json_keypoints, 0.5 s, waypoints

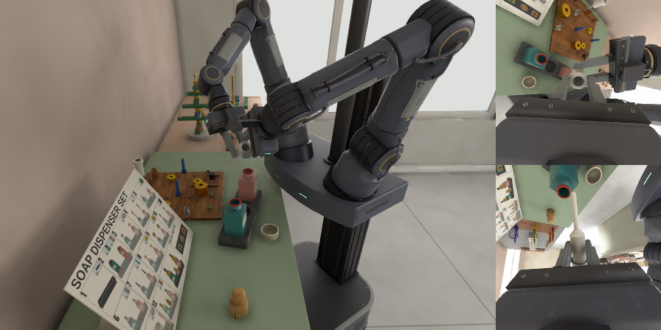R 392 15 289, -1 70 -71, -100 0 0, 25. L 393 49 317, 0 -71 -70, -26 -68 69, 36. Base. Camera 768 644 672, -47 -73 -50, -84 54 0
{"right": {"points": [393.0, -69.2, 374.1, 415.0, 15.2, 288.6, 369.8, 15.0, 288.7]}, "left": {"points": [392.5, 133.8, 401.4, 385.4, 29.6, 336.1, 399.7, 67.5, 297.8]}, "base": [0.0, 0.0, 0.000]}

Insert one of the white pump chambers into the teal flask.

{"right": {"points": [393.3, -69.4, 374.6, 421.2, 15.0, 289.0, 364.0, 14.7, 289.2]}, "left": {"points": [391.5, 133.6, 401.6, 385.7, 32.2, 333.5, 398.0, 64.7, 300.8]}, "base": [-0.3, 0.1, 0.000]}
